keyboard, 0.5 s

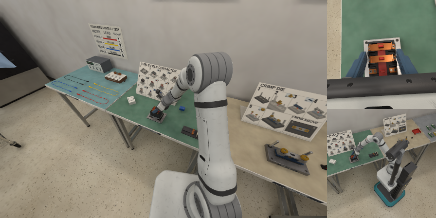R -56 599 576, -54 80 26, 43 0 90, 57. Base. Head 9 46. Camera 686, 0 72 69, 100 0 0

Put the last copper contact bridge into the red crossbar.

> d2 r13 s1 x1
